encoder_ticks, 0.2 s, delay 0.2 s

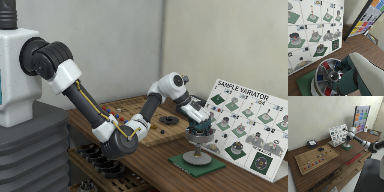R joints 14 36 104 1 -99 81, 452 -500 135, 20 3 -98, 17 -98 0, 15, tips 15 27 125, 15 67 125, 7 45 62, -10 43 56, -22 42 51. Torso joints 398. Base. Camera -882 -1097 761, 80 51 -32, 55 -83 4
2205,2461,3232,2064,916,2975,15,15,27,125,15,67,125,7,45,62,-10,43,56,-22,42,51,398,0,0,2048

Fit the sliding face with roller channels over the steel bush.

2166,2423,3175,2024,1004,2990,0,19,55,114,20,39,114,7,46,62,-10,42,56,-21,41,51,398,0,0,2048
